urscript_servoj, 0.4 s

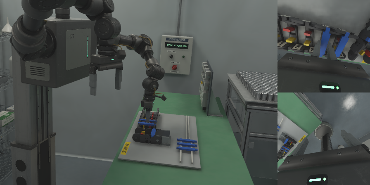R joints 131 41 -110 135 -74 27 -158, 390 -260 408, 0 0 -100, -33 -94 0, 110. L joints 73 68 -112 115 -57 -21 -36, 343 437 63, 0 0 -100, 21 -98 0, 21. Torso joints 930. Base. Camera 839 -1237 687, -31 92 -26, 94 33 6
servoj([2.2874, 0.7200, -1.9150, 2.3558, -1.2940, 0.4707, -2.7628]) # right
rq_move(0) # right
servoj([1.2687, 1.1824, -1.9584, 2.0006, -0.9887, -0.3670, -0.6275]) # left
rq_move(207) # left
set_torso([0.930])
set_base([0.000, 0.000, 0.0000])

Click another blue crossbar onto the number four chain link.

servoj([2.2880, 0.7218, -1.9152, 2.3563, -1.2944, 0.4707, -2.7641]) # right
servoj([1.2744, 1.1837, -1.9547, 2.0075, -1.0008, -0.3647, -0.6197]) # left
rq_move(255) # left
set_base([0.000, 0.000, -0.0001])
